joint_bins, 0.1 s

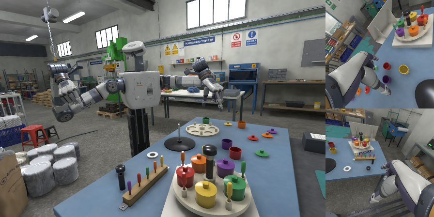R joints -3 64 49 120 90 -96 30, 396 -421 279, 8 40 -91, 99 -9 5, 72, tips 15 -12 123, 16 105 124, 6 44 75, -10 40 67, -21 39 59. L joints 89 33 -71 89 59 -86 51, 659 140 237, 0 0 -100, -100 0 0, 72, tips 15 12 123, 15 -106 124, 6 -44 75, -10 -40 67, -21 -39 59. Torso joints 691. Base. Camera 1217 -420 416, -87 44 -23, 47 88 -5

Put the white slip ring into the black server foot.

143 126 111 126 126 130 131 191 128 128 128 128 128 128 128 128 128 128 128 128 128 128 128 128 128 128 128 128 128 128 191 128 128 128 128 128 128 128 128 128 128 128 128 128 128 128 128 128 128 128
